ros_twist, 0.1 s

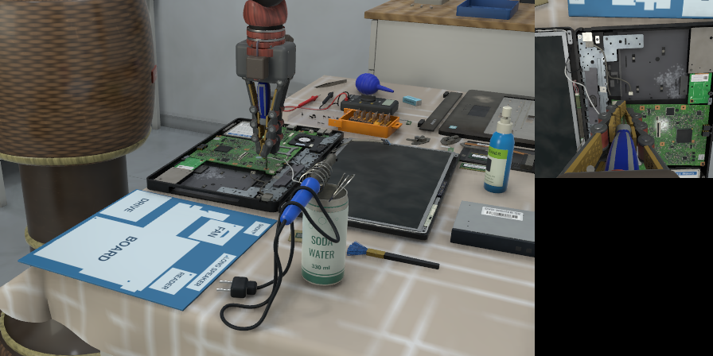R 440 -348 62, 1 0 -100, -92 40 0, 11. Base. Camera 416 -1443 457, 2 92 -39, 100 -2 1

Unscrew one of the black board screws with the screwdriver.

twist: {linear: {x: 0.006, y: -0.001, z: -0.003}, angular: {x: 0.07, y: -0.01, z: 0.37}}
gripper: {position: 0.001}
cmd_vel: {linear: {x: 0.000, y: 0.000}, angular: {z: 0.00}}
